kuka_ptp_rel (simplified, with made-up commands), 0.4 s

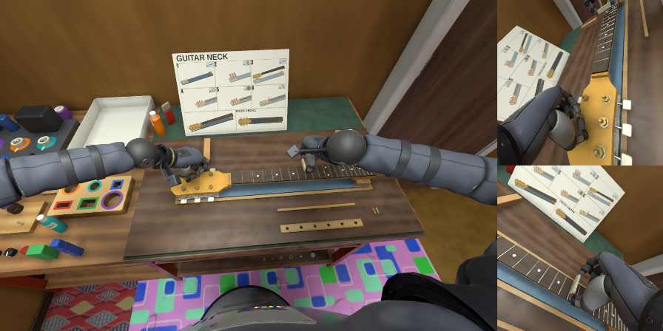R joints 50 63 -70 126 31 -72 71, 477 -243 970, 1 0 -100, 100 -8 0, 24, tips 16 20 124, 16 72 125, 6 45 63, -10 43 56, -22 42 51. L joints 75 41 -105 97 69 -30 8, 529 93 906, 1 -1 -100, -56 83 -2, 4, tips 17 -33 107, 18 -60 108, 6 -43 74, -10 -40 66, -21 -39 59. Torso joints 789. Base. Head -9 54. Camera 122 -11 1493, 58 -9 -81, -16 -99 0

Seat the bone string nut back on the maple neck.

R: PTP_REL {A1 0.01, A2 -0.02, A3 0.00, A4 0.13, A5 -0.05, A6 -0.13, A7 0.07}
R: GRIP(8.4)
L: PTP_REL {A1 0.00, A2 0.11, A3 0.01, A4 0.13, A5 -0.08, A6 0.02, A7 0.05}
L: GRIP(0.0)
L: SET_thumb({thumb_x 0.9, thumb_y -4.5, thumb_z -3.9})
L: SET_index({index_x 1.5, index_y 8.0, index_z -4.2})
L: SET_middle({middle_x 0.8, middle_y 0.1, middle_z -2.2})
L: SET_ring({ring_x 0.1, ring_y 0.1, ring_z -1.0})
L: SET_little({little_x -0.4, little_y -1.0, little_z -1.0})
